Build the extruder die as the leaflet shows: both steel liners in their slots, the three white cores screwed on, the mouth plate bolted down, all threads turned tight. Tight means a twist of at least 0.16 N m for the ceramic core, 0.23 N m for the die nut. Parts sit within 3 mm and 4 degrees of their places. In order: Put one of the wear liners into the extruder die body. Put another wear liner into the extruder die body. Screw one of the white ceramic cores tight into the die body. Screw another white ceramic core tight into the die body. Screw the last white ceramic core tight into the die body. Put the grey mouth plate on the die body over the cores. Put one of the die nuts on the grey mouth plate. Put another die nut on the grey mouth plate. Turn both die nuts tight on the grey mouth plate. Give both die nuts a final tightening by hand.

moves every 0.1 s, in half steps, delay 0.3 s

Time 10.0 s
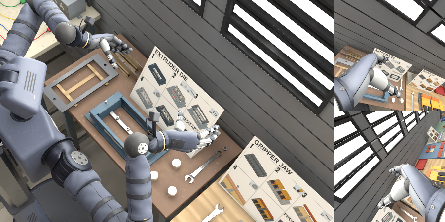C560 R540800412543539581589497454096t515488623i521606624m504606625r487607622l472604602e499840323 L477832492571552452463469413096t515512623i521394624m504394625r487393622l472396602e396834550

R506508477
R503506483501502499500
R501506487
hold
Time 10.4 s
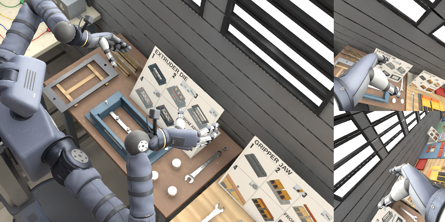C560 R540800412544540581589497454096t515488623i521606624m504606625r487607622l472604602e501841325 L477832493571552452463468412096t515512623i521394624m504394625r487393622l472396602e395833550

hold
hold
hold
R503506486e467452476 L501502496 B500500500
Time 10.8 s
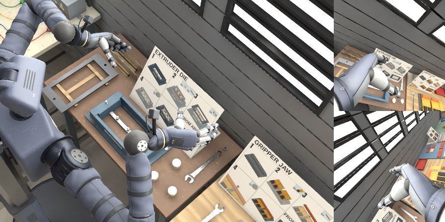C560 R540800413544539581588497453096t515488623i521606624m504606625r487607622l472604602e501841325 L476832493571551452463468413096t515512623i521394624m504394625r487393622l472396602e395833550

Re467452476 L501504496
L501506490493502501500
L504510482487506504500e463520514
L504514473480510506500e456520516
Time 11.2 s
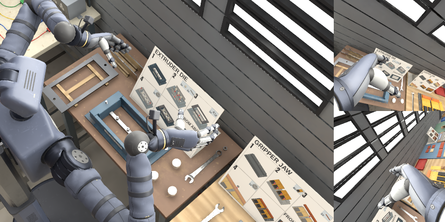C560 R540800412544539581588497453096t515488623i521606624m504606625r487607622l472604602e501841325 L476832493571552452463469412096t515512623i521394624m504394625r487393622l472396602e395833550

L501518465472512506500e452526517
L499518459465514507500e453530516
L496516453458516508500e453536516
L493512448450518510500e449540517
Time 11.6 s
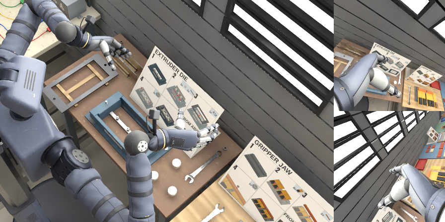C560 R540800412544539581588497453096t515488623i521606624m504606625r487607622l472604602e501841325 L476834489567547442460457419096t515512623i521394624m504394625r487393622l472396602e395835550

L493504445442516510500e450538513
L492494446434514513500e446540514
L490482450424512514500e441542514
L492468460418510514500e439546513
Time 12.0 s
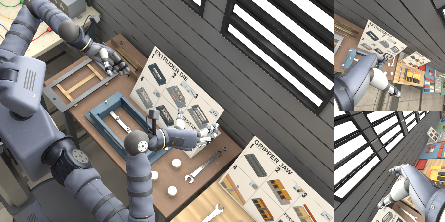C560 R540800413544539581588497453096t515488623i521606624m504606625r487607622l472604602e500841325 L474836478556528422455431443096t515512623i521394624m504394625r487393622l472396602e393840551

L496456476412506517500e443548508
L504444496405500518500e438544508
L514440520400494521500e438546506
L524442547397488524500e442552501
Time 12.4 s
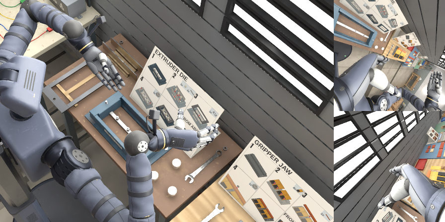C560 R540800412544539581588497453096t515488623i521606624m504606625r487607622l472604602e501841325 L472827468549478416463407503096t515512623i521394624m504394625r487393622l472396602e387848552

L534450574394482527500e441552500
L542466599391476530500e439552499
L548490624391472532500e439554496
L551522644391466535500
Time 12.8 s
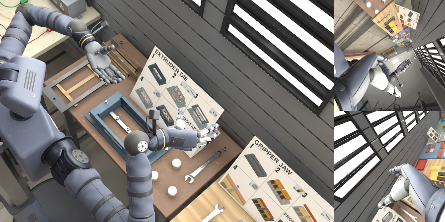C560 R540800412544539581588497453096t515488623i521606624m504606625r487607622l472604602e500841325 L476813479563436456475430567096t515512623i521394624m504394625r487393622l472396602e380854553

L547558657391462538500
L534594661390458542500e439554487
L518626657390456545500e438548486
L500652641391456547500e435538486
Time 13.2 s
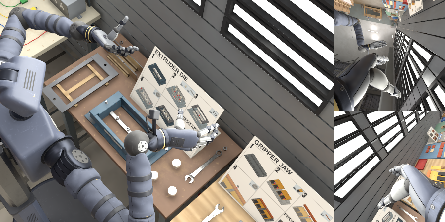C560 R540800412544539581588497453096t515488623i521606624m504606625r487607622l472604602e501841325 L486815508580443518467483593096t515512623i521394624m504394625r487393622l472396602e374859553

L480668622394456547500e435528486
L462674598397456544500e434520487
L448672572401456540500e436512487
L436662549408454535500e441504489
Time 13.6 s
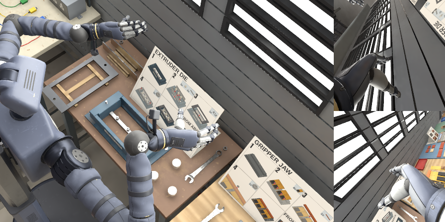C560 R540800413544539581588497453096t515488623i521606624m504606625r487607622l472604602e501841325 L488846543575508566436537568096t515512623i521394624m504394625r487393622l472396602e367867551

L428646530417454532500
L426630514424456531500
L431610501434458527500
L436592493443462525500
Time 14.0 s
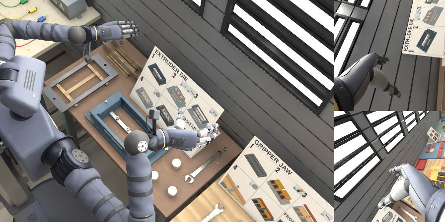C560 R540800413544539581588497453096t515488623i521606624m504606625r487607622l472604602e501841325 L474884558542572555411544510096t515512623i521394624m504394625r487393622l472396602e358871548

L442574487452466523500
L449560486462470518500
L460544486469476514500
L470532487477482511500
